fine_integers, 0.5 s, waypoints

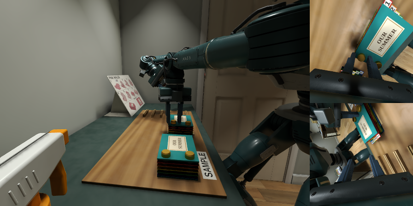R 382 -283 812, -51 59 -62, 47 -41 -78, 42. L 421 -99 717, 0 0 -100, -100 5 0, 31. Base. Camera 578 390 887, -17 -96 -21, -98 17 0
38219,-28256,81170,-20853,-8816,3370,4230,42150,-9874,71659,-21584,22797,-19,3081,0,0,0

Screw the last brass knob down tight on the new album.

38214,-28252,81180,-20855,-8814,3369,4230,42135,-9859,71670,-22077,22330,-18,1481,-1,-2,-1
